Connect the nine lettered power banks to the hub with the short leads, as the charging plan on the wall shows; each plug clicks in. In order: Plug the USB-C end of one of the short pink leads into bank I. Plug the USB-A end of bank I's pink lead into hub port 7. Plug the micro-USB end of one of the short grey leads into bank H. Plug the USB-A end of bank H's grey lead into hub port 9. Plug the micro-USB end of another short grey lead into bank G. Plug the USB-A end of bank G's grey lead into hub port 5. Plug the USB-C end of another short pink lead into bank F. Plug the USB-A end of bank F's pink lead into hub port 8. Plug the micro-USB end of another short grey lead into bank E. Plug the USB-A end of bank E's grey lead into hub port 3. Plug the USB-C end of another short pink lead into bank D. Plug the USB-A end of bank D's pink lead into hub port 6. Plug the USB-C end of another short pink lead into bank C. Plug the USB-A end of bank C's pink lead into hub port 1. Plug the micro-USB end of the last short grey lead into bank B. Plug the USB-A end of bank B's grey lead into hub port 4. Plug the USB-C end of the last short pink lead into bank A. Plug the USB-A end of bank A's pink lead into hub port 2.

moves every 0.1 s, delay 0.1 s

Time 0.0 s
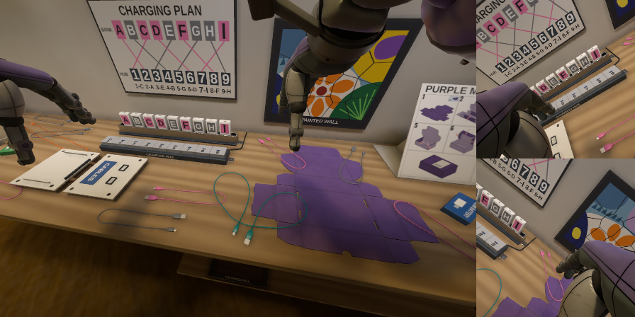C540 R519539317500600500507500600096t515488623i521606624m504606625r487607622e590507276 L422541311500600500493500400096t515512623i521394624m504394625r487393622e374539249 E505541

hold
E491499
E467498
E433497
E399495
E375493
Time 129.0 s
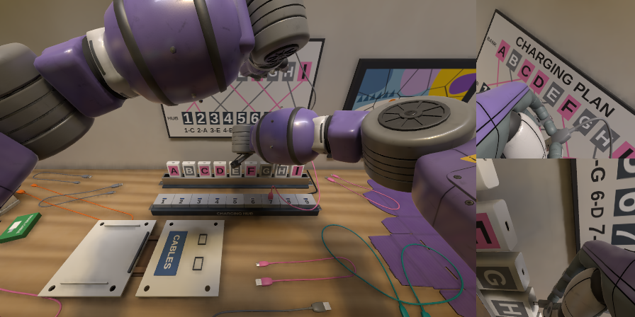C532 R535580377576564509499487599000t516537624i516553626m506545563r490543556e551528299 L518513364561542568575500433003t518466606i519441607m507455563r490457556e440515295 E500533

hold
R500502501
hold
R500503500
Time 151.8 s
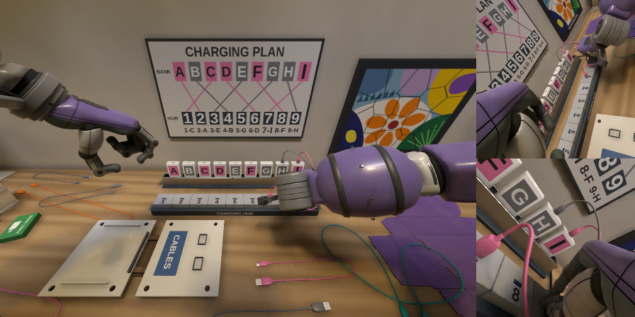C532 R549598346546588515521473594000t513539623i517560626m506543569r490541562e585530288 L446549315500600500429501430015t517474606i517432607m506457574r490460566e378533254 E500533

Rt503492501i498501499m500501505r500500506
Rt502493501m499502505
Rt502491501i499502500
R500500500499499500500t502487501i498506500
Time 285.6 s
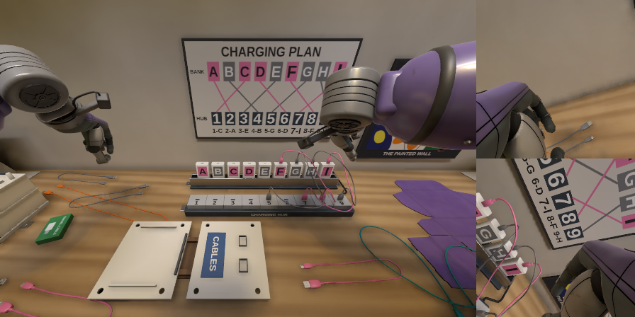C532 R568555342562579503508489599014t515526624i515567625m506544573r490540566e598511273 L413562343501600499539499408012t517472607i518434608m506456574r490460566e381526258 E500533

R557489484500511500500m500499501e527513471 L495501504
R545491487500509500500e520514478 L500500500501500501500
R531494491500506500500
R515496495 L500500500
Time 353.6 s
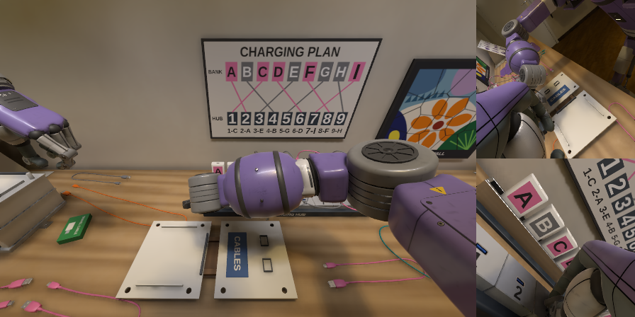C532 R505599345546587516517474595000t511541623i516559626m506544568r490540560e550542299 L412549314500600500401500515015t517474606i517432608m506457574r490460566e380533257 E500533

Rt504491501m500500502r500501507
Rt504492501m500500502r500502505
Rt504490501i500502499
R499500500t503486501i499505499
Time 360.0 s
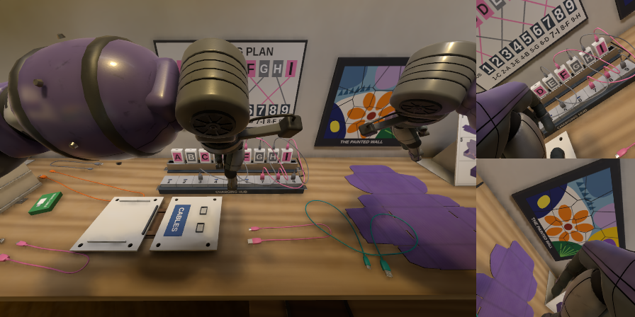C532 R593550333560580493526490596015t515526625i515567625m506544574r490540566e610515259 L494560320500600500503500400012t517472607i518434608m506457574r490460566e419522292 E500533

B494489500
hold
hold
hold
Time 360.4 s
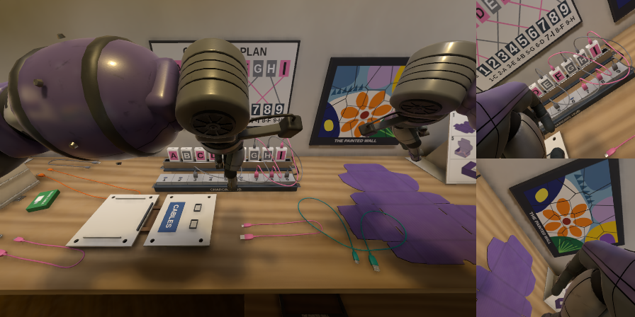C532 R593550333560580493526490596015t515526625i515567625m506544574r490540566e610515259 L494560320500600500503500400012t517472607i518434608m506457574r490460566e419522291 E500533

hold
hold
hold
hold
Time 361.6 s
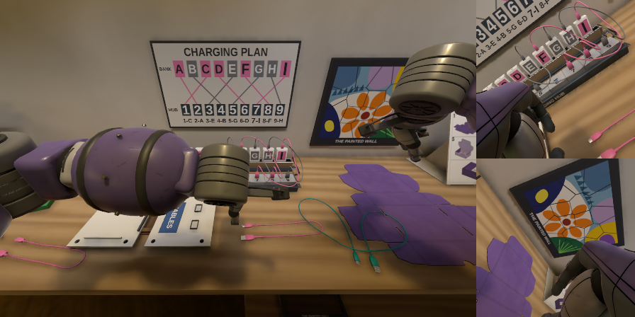C532 R593550334560580493526490596015t515526625i515567625m506544574r490540566e610515259 L495586320500600500503500400013t517472607i518434608m506457574r490460566e420536293 E500533

L500530500
L500520500
L500510500
L500504500
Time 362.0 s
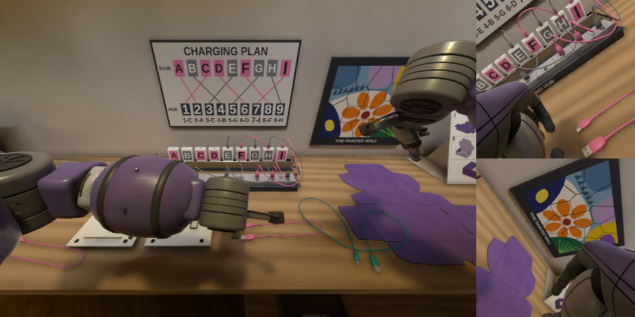C532 R593549333560580493526490596015t515526625i515567625m506544574r490540566e610515259 L495599320500600500503500400013t517472607i518434608m506457574r490460566e420544293 E500533

hold
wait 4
L499499500
hold
hold
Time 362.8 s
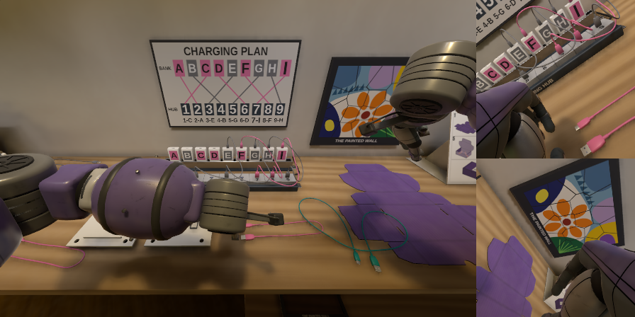C532 R593549333560580492526490596015t515526625i515567625m506544574r490540566e610515259 L495600320500600500503500400013t517472607i518434608m506457574r490460566e420544293 E500533

hold
L504505500500499500500
L508510499500498500500
L514517499499497500500
L516521499499496500500
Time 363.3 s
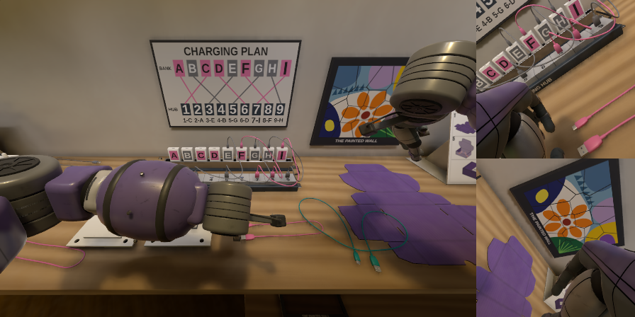C532 R593549333560580493526490596015t515526625i515567625m506544574r490540566e610515259 L496602320500600500505500400013t517472607i518434608m506457574r490460566e422546293 E500533

L514523499500497500500
L509521499501498500500e512510502
L504514500
L502509500
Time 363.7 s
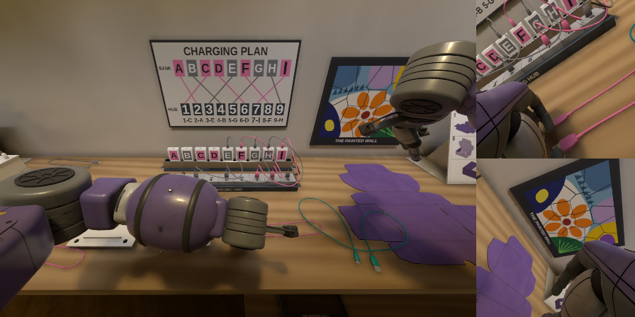C532 R593549333560580492526490596015t515526625i515567625m506544574r490540566e610515259 L501610320500600500509500400013t517472607i518434608m506457574r490460566e429551294 E500533

L500504500
hold
hold
hold
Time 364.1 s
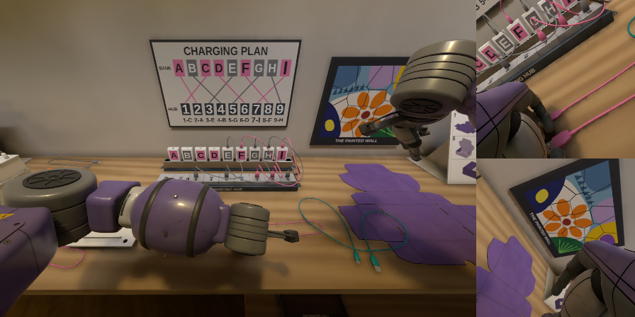C532 R593549333560580493526490596015t515526625i515567625m506544574r490540566e610514259 L502612320500600500509500400013t517472607i518434608m506457574r490460566e429552294 E500533

L500500496t500499500i500501500
L500501493t500496499i500503499m500500499r500500499
L500504494t500498500i500502500m499500500r500500501
L500507496t500498499i500502499m500500499r500500501
L501506497499501500500t501495498i501505498m500500498r500500498
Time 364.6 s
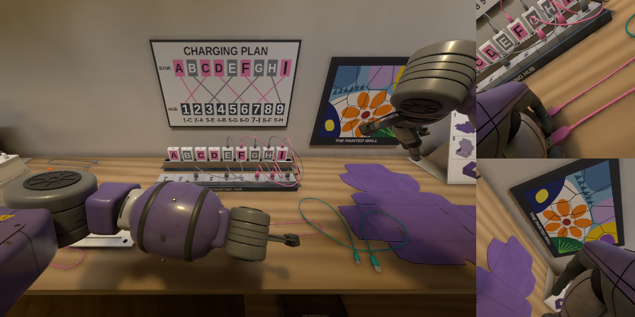C532 R593549333560580493526490596015t515526625i515567625m506544574r490540566e610514259 L502613318500600500509500400009t517470606i518436607m506457574r490460565e429553294 E500533

Lt500501500i500500501m500500501r500500499
Lt500498500i500503500m500500499r500500499
Lt501495499i501505499m500500497r500500497
Lt501493498i501507498
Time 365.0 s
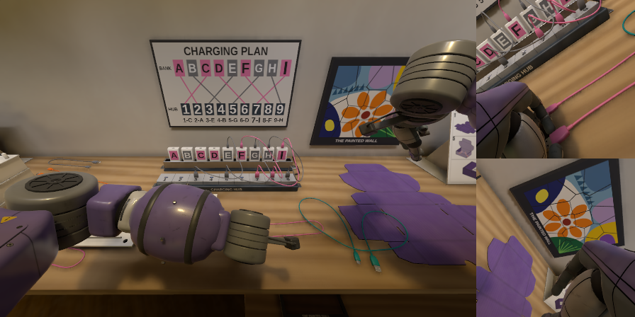C532 R593549333560580493526490596015t515526625i515567625m506544574r490540566e610515259 L502614317500600500508500400006t517468605i518438606m506457573r490460565e429553294 E500533

Li501507498m500500497
Lt501493497i501507498m500500497r500500497
Li501508498m500500497
Lm500500497r500500497
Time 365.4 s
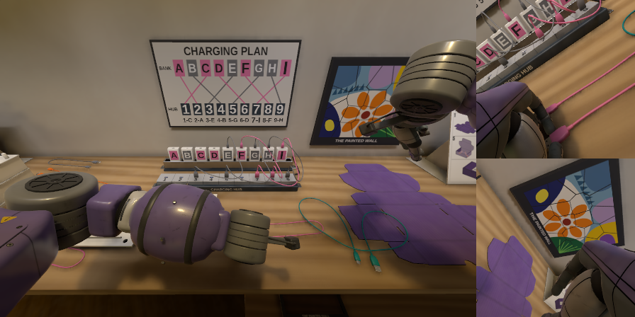C532 R593549333560580493526490596015t515526625i515567625m506544574r490540566e610515259 L502614318500600500508500400003t518466605i518439606m506457569r490460561e429553294 E500533

Lm500500497r500499497
L499503499
L498501499t500492497m500499497r500499498
L497498499
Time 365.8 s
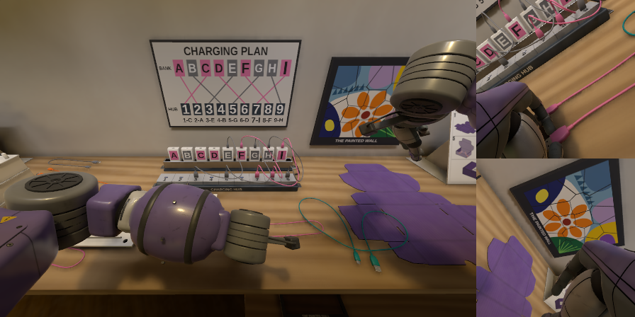C532 R593549333560580493526490596015t515526625i515567625m506544574r490540566e610515259 L502614318500600500508500400003t518466605i518440606m506457565r490459557e429553294 E500533

L494493500r500499499
L491488500t501491496i502509496m500499499
L484485500
L478485500e479486495
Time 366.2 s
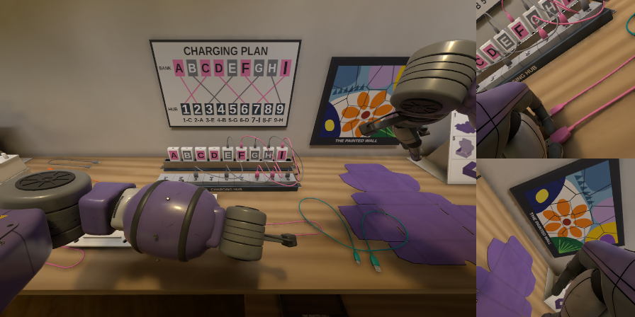C532 R593549333560580492526490596015t515526625i515567625m506544574r490540566e610514259 L500611317500600500508500400004t517466606i518440607m506455563r490458556e427552294 E500533

L471485500
L468486500
L466486500
L467485500
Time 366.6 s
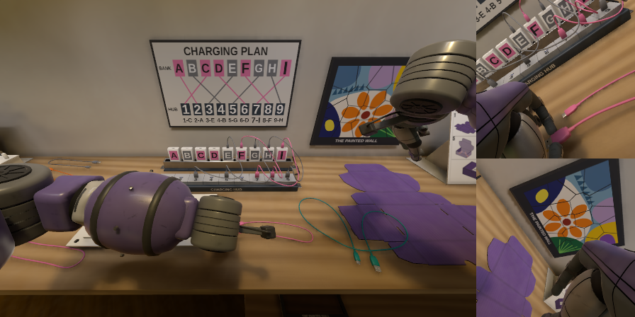C532 R593549333560580493526490596015t515526625i515567625m506544574r490540566e610515259 L491606317500600500508500400004t517466606i519440607m506455563r490458556e416547290 E500533

L467486500e469487482
L468487500e470487481
L475489500
L482492500
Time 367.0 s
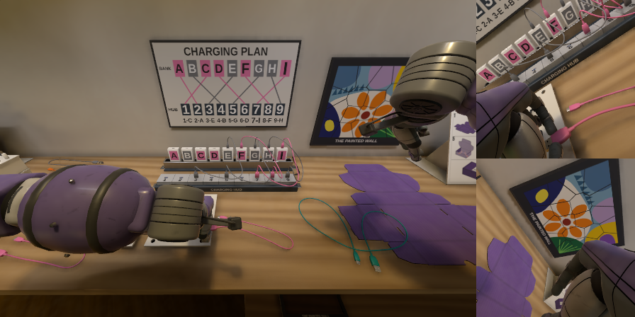C532 R593549333560580493526490596015t515526625i515567625m506544574r490540566e610515259 L476599317500600500508500400004t517466606i519440607m506455563r490458556e403542283 E500533

L491496501
L497499500
hold
hold
L500497500
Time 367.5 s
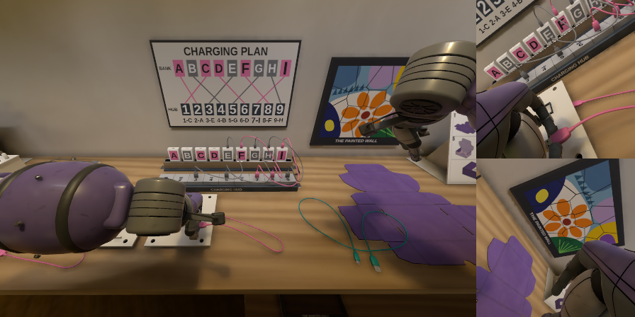C532 R593549333560580492526490596015t515526625i515567625m506544574r490540566e610515259 L471597317500600499508499400004t517466606i519440607m506455563r490458556e398541279 E500533

L500492500
L502483501500499499500
L504474502501498497500
L509459504501496493500e501481501
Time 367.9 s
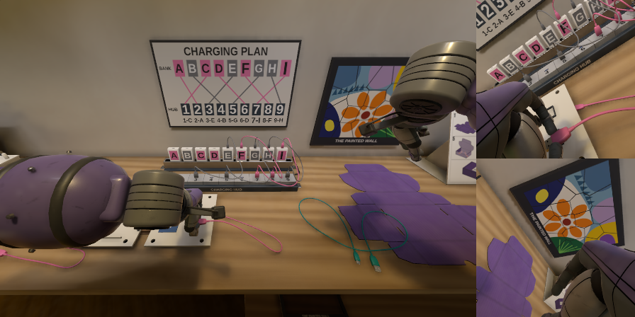C532 R593549333560580492526490596015t515526625i515567625m506544574r490540566e610515259 L471593317501600499509499400004t517466606i519440607m506455563r490458556e398540280 E500533

L514448506502494490500e504477503
L517439508502492488500e506473504
L518438508502492488500e509474505
Re500498499 L518436509502492487500e510474504
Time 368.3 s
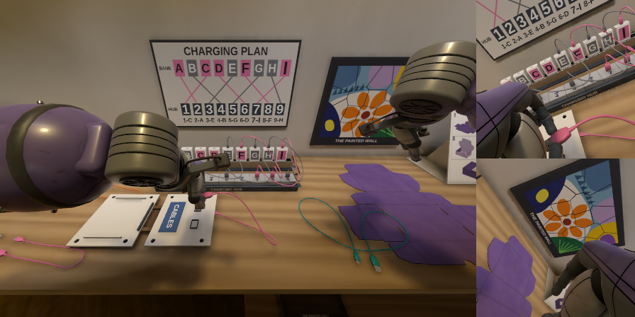C532 R593549333560580492526490596015t515526625i515567625m506544574r490540566e610515259 L477571320515599503518500402004t517466606i519440607m506455563r490458556e399531281 E500533

L518438508503492487500e512474504
L518439507503493488500
L519437507504493488500
L518438507504493488500
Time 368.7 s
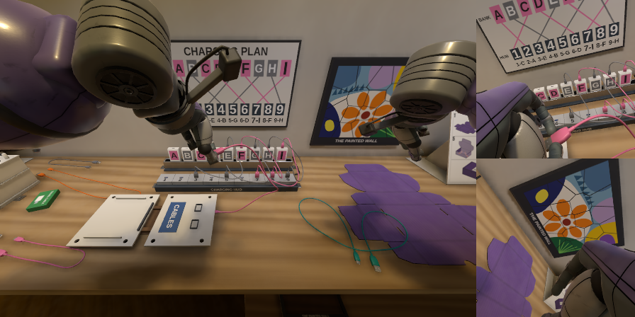C532 R593549333560580493526490596015t515526625i515567625m506544574r490540566e610514259 L486545323531594510528500404004t517466606i519440607m506455563r490458556e404520282 E500533

L518439508504492488500e519474503
L519439508505492488500e519472501
L522440508506491487500e523472501
L527444510508488484500e527476503
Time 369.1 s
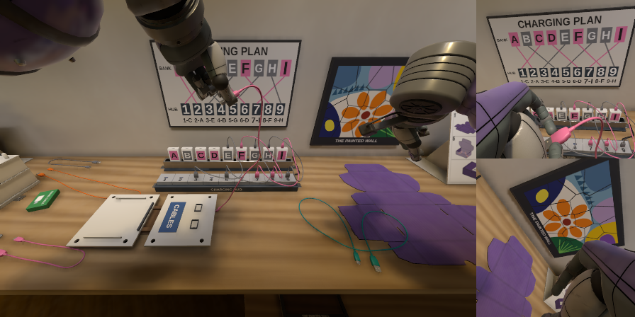C532 R593549333560580492526490596015t515526625i515567625m506544574r490540566e610514259 L493523326544588518538500407004t517466606i519440607m506455563r490458556e412510284 E500533

L533450513510486482500e532478504
L538453515512484481500
L541455515513483481500
L543456515515482481500
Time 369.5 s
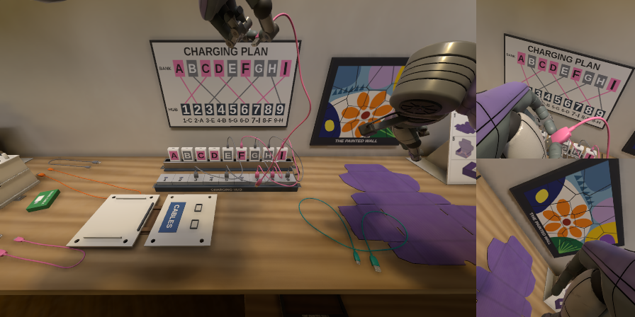C532 R593549333560580492526490596015t515526625i515567625m506544574r490540566e610514259 L508498333559570541557500418004t517466606i519440607m506455563r490458556e425500285 E500533

L541458514516483482500
L533467511513487486500
L523477508510491490500e529489495
L511489505506495495500
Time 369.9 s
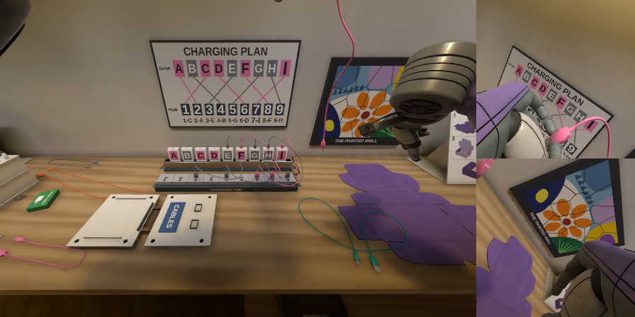C532 R593550333560580492526490596015t515526625i515567625m506544574r490540566e610514259 L523482339560547565573500432004t517466606i519440607m506455563r490458556e444493285 E500533

hold
hold
hold
hold
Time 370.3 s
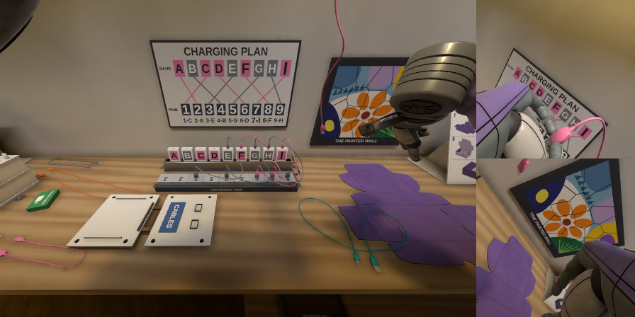C532 R593550333560580493526490596015t515526625i515567625m506544574r490540566e610514259 L525480340560542568575500434004t517466606i519440607m506455563r490458556e448491284 E500533

hold
hold
Lt502491497i501509495r500499499
hold
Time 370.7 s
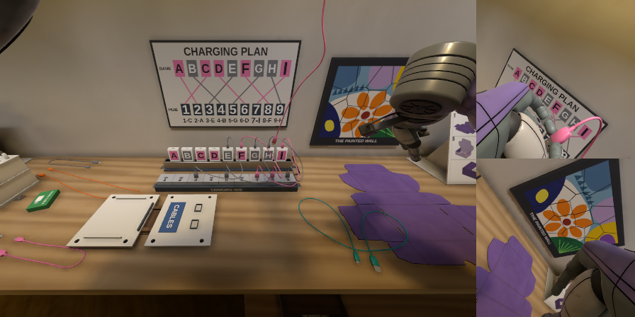C532 R593550333560580493526490596015t515526625i515567625m506544574r490540566e610514259 L525480340560542568575500434004t517466606i519440607m506455563r490458556e448491284 E500533

hold
hold
hold
hold
